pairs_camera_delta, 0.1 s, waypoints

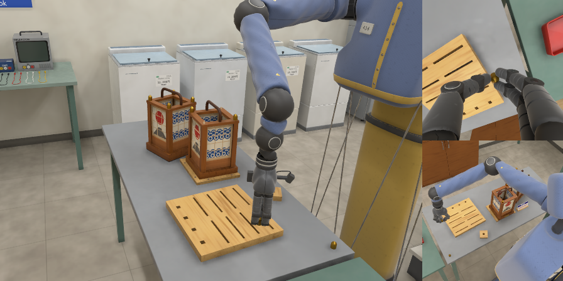R 147 232 1119, -5 91 41, -10 41 -91, 6, tips 0 -14 175, 15 15 177, -15 14 178. Base. Camera 1620, 4 -91 -42

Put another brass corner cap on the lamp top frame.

position x=+1 y=-75 z=+66 rotation rx=+0.5 ry=+0.8 rz=-0.2 grip=-6 thumb thumb_x=+0 thumb_y=+6 thumb_z=-3 index index_x=+0 index_y=-5 index_z=-2 middle middle_x=+0 middle_y=-6 middle_z=-2 | base forward=+0 left=+0 turn_left=+0.0
